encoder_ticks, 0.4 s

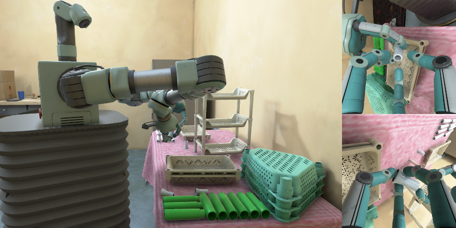R joints 100 32 -118 137 -163 59 -107, 434 -10 169, 44 52 -73, 58 45 68, 15, tips 0 -13 145, 15 8 146, -14 8 145. L joints 72 24 -62 81 -105 117 118, 463 24 215, -46 -53 -71, -26 85 -47, 35, tips 0 26 146, 22 -13 147, -22 -13 146. Torso joints 313. Base. Camera -30 -961 459, 43 88 -17, 90 -44 1
3190,2414,703,3605,189,2719,828,15,0,-13,145,15,8,146,-14,8,145,2872,2317,1338,2973,850,3377,3388,35,0,26,146,22,-13,147,-22,-13,146,313,0,0,2048

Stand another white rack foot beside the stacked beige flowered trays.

3190,2415,702,3606,188,2720,828,1,-1,-9,144,5,5,141,-2,4,139,2892,2270,1281,2940,831,3405,3369,35,0,25,146,22,-13,147,-22,-13,146,313,0,0,2048
